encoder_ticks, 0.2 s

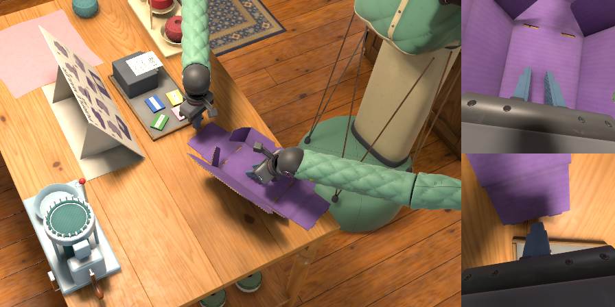R joints 58 40 -75 98 66 -84 -47, 769 -156 33, 1 5 -100, 97 22 2, 0. L joints 61 46 -88 104 80 -42 -25, 722 80 18, 13 -58 -80, -98 -21 -1, 23. Torso joints 762. Base. Camera 1531 851 1641, -40 -43 -81, -79 61 6
2711,2498,1192,3159,2802,1095,1508,0,2746,2572,1042,3236,2957,1571,1763,23,762,0,0,2048

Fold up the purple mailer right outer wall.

2721,2494,1179,3153,2792,1065,1510,0,2742,2567,1036,3231,2953,1569,1764,24,761,0,0,2048
